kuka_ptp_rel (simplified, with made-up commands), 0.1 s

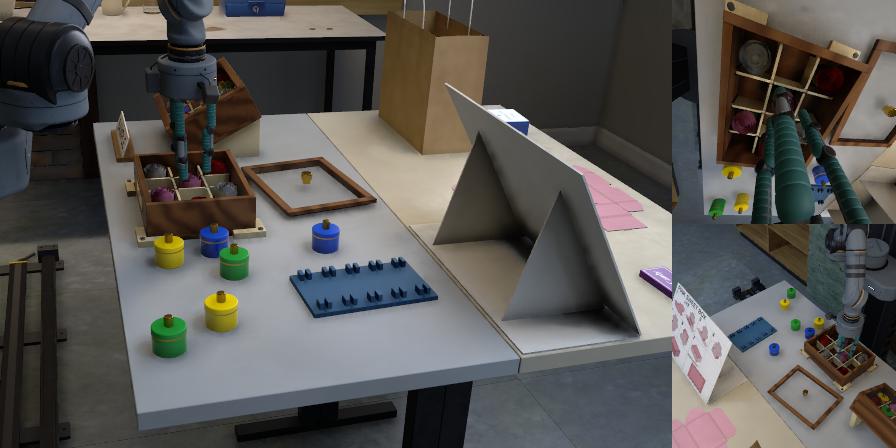R joints 34 -88 42 102 -10 41 -107, 415 226 877, 0 1 -100, 49 87 1, 44. Torso joints 774. Base. Camera 231 -1197 1435, 28 86 -42, 96 -29 5

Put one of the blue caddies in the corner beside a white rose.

PTP_REL {A1 0.59, A2 0.10, A3 -2.23, A4 0.99, A5 -0.39, A6 1.39, A7 -0.61}
GRIP(26.7)
